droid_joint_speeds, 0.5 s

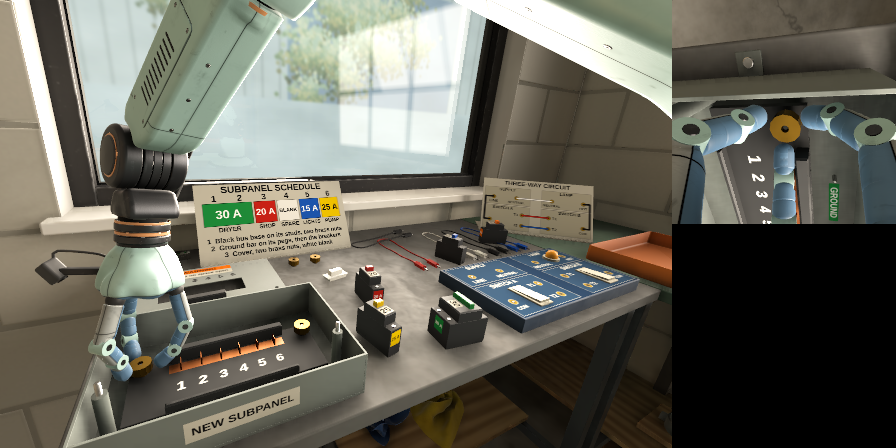R joints -34 46 81 9 51 63, 426 360 37, -17 12 -98, 80 -56 -21, 32, tips 0 -24 147, 21 12 147, -20 12 147. Torso joints 275. Base. Camera 32 279 330, 86 -41 -30, -42 -91 5

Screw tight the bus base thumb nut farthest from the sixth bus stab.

[0.00, 0.02, -0.01, 0.00, -0.01, -0.01, 0.78, 0.000, 0.000, 0.000, 0.000, 0.000, 0.000, 0.000, 0.000, 0.000, 0.000, 0.000, 0.000, 0.000]
